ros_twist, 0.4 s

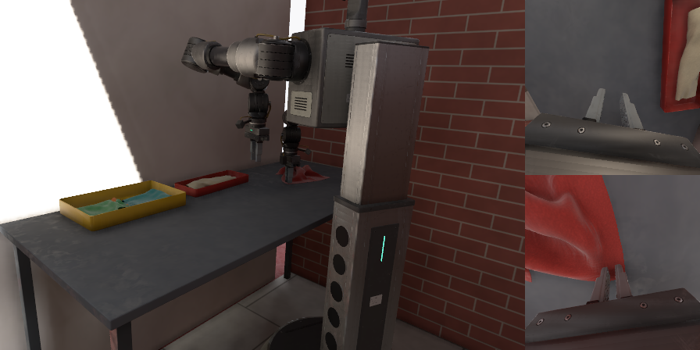R 502 -64 14, 0 0 -100, -100 1 0, 12. L 349 177 161, 0 0 -100, 100 8 0, 28. Base. Camera -905 758 448, 87 -43 -25, -43 -90 4

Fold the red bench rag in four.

right_twist: {linear: {x: -0.059, y: 0.086, z: 0.003}, angular: {x: 0.00, y: 0.00, z: 0.00}}
right_gripper: {position: 0.012}
left_twist: {linear: {x: 0.000, y: 0.000, z: 0.000}, angular: {x: 0.00, y: 0.00, z: 0.00}}
left_gripper: {position: 0.028}
cmd_vel: {linear: {x: 0.000, y: 0.000}, angular: {z: 0.000}}
